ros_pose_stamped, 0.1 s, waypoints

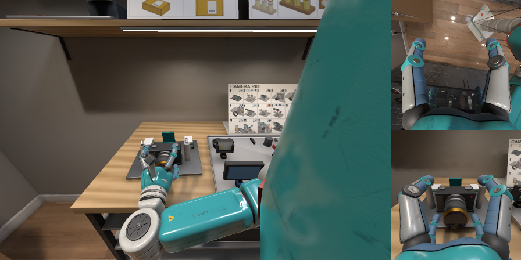R 407 -284 103, 64 -77 0, -54 -45 -71, 102, tips 0 -58 123, 58 0 124, 0 58 123, -60 0 123. L 323 424 627, 0 0 -100, 0 -100 0, 126, tips 0 73 123, 73 0 123, 0 -73 123, -73 0 123. Base. Head -55 28. Camera 128 -75 386, 51 -72 -47, -82 -57 0
right_pose: {position: {x: 0.4071, y: -0.2839, z: 0.1035}, orientation: {x: 0.476, y: -0.523, z: 0.707, w: 0.031}}
right_gripper: {position: 0.1022}
right_thumb: {thumb_x: 0.0000, thumb_y: -0.0578, thumb_z: 0.1234}
right_index: {index_x: 0.0581, index_y: 0.0000, index_z: 0.1235}
right_middle: {middle_x: 0.0000, middle_y: 0.0578, middle_z: 0.1232}
right_ring: {ring_x: -0.0597, ring_y: 0.0000, ring_z: 0.1232}
left_pose: {position: {x: 0.3234, y: 0.4243, z: 0.6272}, orientation: {x: 1.000, y: 0.000, z: 0.000, w: 0.001}}
left_gripper: {position: 0.1261}
left_thumb: {thumb_x: 0.0000, thumb_y: 0.0727, thumb_z: 0.1231}
left_index: {index_x: 0.0728, index_y: 0.0000, index_z: 0.1231}
left_middle: {middle_x: 0.0000, middle_y: -0.0728, middle_z: 0.1231}
left_ring: {ring_x: -0.0728, ring_y: 0.0000, ring_z: 0.1231}
base: {forward: 0.0000, left: 0.0000, turn_left: 0.000}
head: {pan: -0.960, tilt: 0.490}

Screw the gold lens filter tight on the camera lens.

right_pose: {position: {x: 0.4103, y: -0.2809, z: 0.0759}, orientation: {x: 0.476, y: -0.522, z: 0.707, w: 0.031}}
right_gripper: {position: 0.0956}
right_thumb: {thumb_x: 0.0000, thumb_y: -0.0563, thumb_z: 0.1239}
right_index: {index_x: 0.0547, index_y: 0.0000, index_z: 0.1240}
right_middle: {middle_x: 0.0000, middle_y: 0.0539, middle_z: 0.1237}
right_ring: {ring_x: -0.0552, ring_y: 0.0000, ring_z: 0.1237}
left_pose: {position: {x: 0.3239, y: 0.4241, z: 0.6271}, orientation: {x: 1.000, y: 0.000, z: 0.000, w: 0.000}}
base: {forward: 0.0000, left: -0.0001, turn_left: 0.000}
head: {pan: -0.950, tilt: 0.489}
